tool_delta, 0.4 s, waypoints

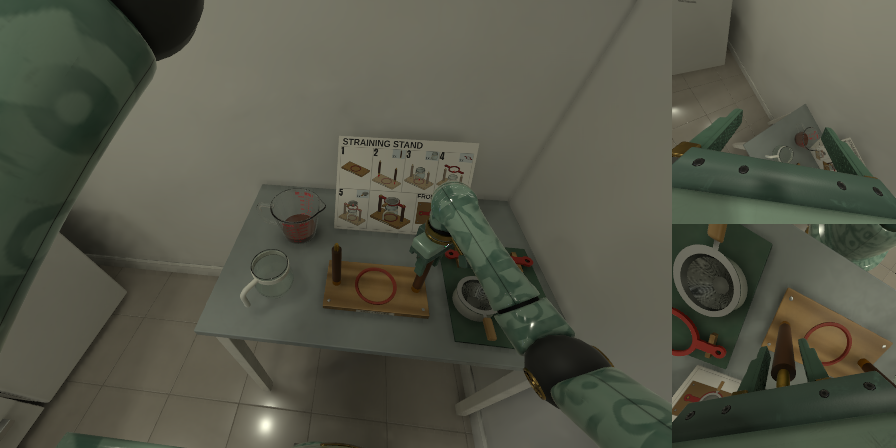R 221 547 371, 1 100 1, -84 2 -54, 40. L -427 112 230, -21 67 71, 73 -37 57, 110. Base. Head 6 47. Camera 684, 0 73 68, 100 0 0

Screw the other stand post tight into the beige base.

R499500499500500397500 L500500500 B500500500
